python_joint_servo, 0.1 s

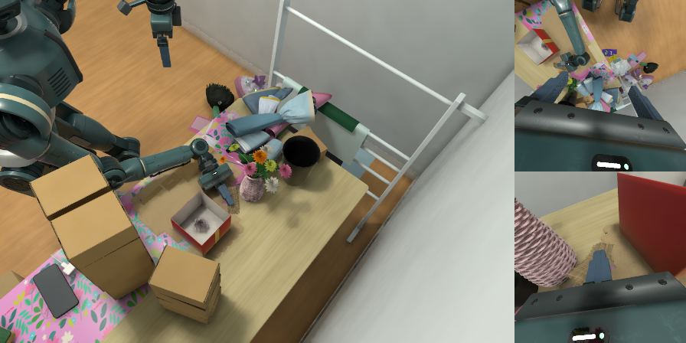R joints 29 -1 -32 54 126 82 98, 576 -252 16, 48 -79 -38, -85 -52 0, 0. L joints 129 11 -98 79 -53 97 -112, 416 -4 463, 0 0 -100, 0 100 0, 110. Torso joints 356. Camera 521 -829 1197, 11 50 -86, 99 -9 8
right.servo_j([0.501, -0.015, -0.566, 0.943, 2.193, 1.431, 1.712])
right.gripper.move(0.000)
left.servo_j([2.246, 0.183, -1.704, 1.381, -0.918, 1.695, -1.948])
left.gripper.move(0.110)
torso.move(0.356)

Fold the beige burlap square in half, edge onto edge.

right.servo_j([0.486, 0.006, -0.571, 0.959, 2.189, 1.411, 1.709])
left.servo_j([2.245, 0.181, -1.704, 1.376, -0.918, 1.697, -1.950])
